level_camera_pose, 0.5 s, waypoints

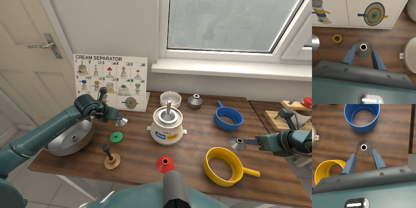R 385 441 272, -9 83 54, 99 0 16, 46. L -199 466 430, 18 82 54, 95 0 -33, 45. Base. Camera 532, 0 67 74, 100 0 0
R596610318491583554599500516046 L450617357518582554595500467045 B500500500

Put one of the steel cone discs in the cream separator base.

L452624362518582554595500468045
